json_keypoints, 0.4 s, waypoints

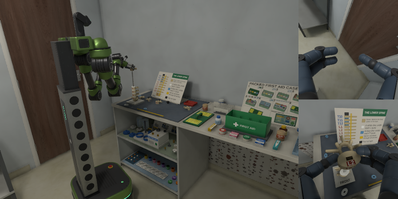R 560 248 1166, 83 -7 -55, 3 -98 18, 36, tips 0 -27 129, 12 23 129, -12 28 130. L 196 625 1129, -62 52 -59, 45 85 27, 42, tips 0 30 130, 12 -28 130, -12 -29 131. Base. Camera -383 -1523 1507, 50 80 -32, 83 -55 -6
{"right": {"points": [460.7, 257.0, 1232.9, 559.4, 275.5, 1161.5, 561.2, 220.8, 1171.4], "thumb": [0.0, -27.1, 129.0], "index": [11.5, 23.0, 129.0], "middle": [-11.5, 28.4, 130.2]}, "left": {"points": [270.3, 562.2, 1198.9, 209.8, 650.9, 1137.1, 181.8, 598.6, 1120.2], "thumb": [0.0, 29.9, 129.6], "index": [11.5, -28.5, 130.4], "middle": [-11.5, -29.3, 130.9]}, "base": [0.0, 0.0, 0.000]}

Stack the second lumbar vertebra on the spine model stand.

{"right": {"points": [460.5, 256.3, 1220.7, 559.6, 268.0, 1151.1, 561.2, 228.1, 1158.4], "thumb": [0.0, -22.5, 127.4], "index": [11.5, 23.1, 128.8], "middle": [-11.5, 20.9, 127.2]}, "left": {"points": [271.1, 561.8, 1198.9, 210.7, 650.8, 1137.2, 182.4, 598.0, 1120.1], "thumb": [0.0, 29.7, 129.6], "index": [11.5, -28.6, 130.0]}, "base": [-0.1, 0.0, -0.001]}
